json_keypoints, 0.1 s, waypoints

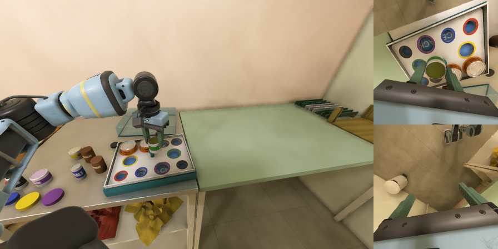R 340 -369 337, 0 0 -100, 0 100 0, 110. L 487 338 132, -1 0 -100, -16 99 0, 47. Base. Head 30 32. Camera 212 44 450, 74 42 -53, 49 -87 0
{"right": {"points": [339.7, -368.8, 456.6, 339.7, -433.8, 336.6, 339.6, -303.8, 336.7]}, "left": {"points": [487.9, 337.8, 251.8, 481.4, 371.1, 132.0, 492.2, 305.2, 131.7]}, "base": [0.0, 0.0, 0.000], "head": [0.516, 0.563]}

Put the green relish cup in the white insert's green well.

{"right": {"points": [339.3, -368.7, 456.4, 339.4, -433.7, 336.5, 339.3, -303.7, 336.4]}, "left": {"points": [542.6, 301.1, 216.8, 537.3, 332.4, 96.8, 547.6, 269.2, 96.9]}, "base": [-0.3, -0.8, 0.000], "head": [0.505, 0.560]}
